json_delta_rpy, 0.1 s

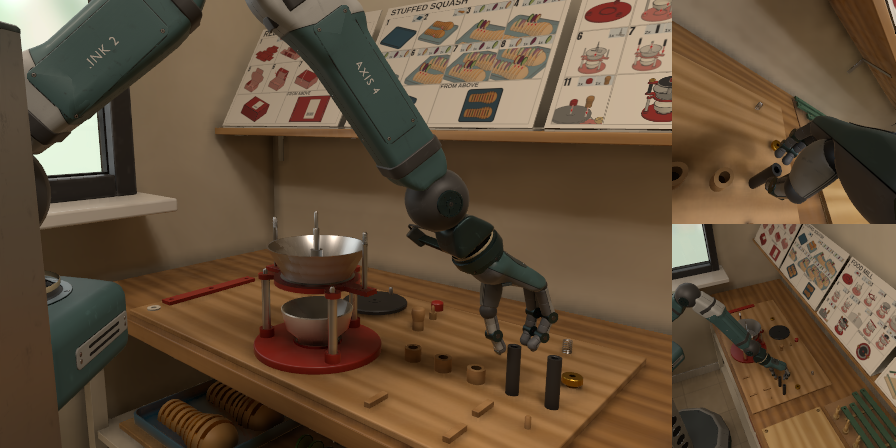R 260 -572 88, 2 -7 -100, 31 -95 7, 28, tips 15 25 124, 24 68 125, 6 68 125. Base. Camera -472 -366 382, 98 4 -18, 4 -100 0

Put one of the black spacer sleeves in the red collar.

{"arm": {"position": {"x": 0.0, "y": -0.2, "z": -3.1}, "grip": 0.29}}
